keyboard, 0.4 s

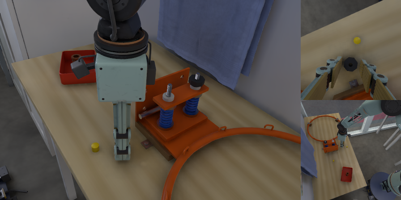R -41 431 388, -1 100 0, -9 -1 100, 48. Camera 465, 3 62 78, 100 -5 0

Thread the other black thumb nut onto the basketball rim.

> f4
